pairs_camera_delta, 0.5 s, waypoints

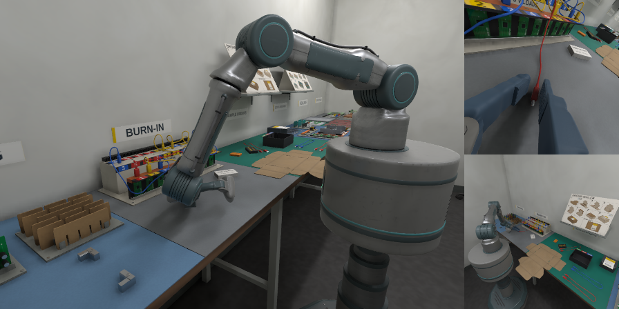R -131 137 832, -6 26 96, 99 -12 9, 22. Base. Camera 1177, 0 -96 -27

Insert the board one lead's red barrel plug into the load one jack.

position x=+0 y=+4 z=+1 rotation rx=+0.5 ry=+0.1 rz=-0.4 | base forward=+0 left=+0 turn_left=+0.0
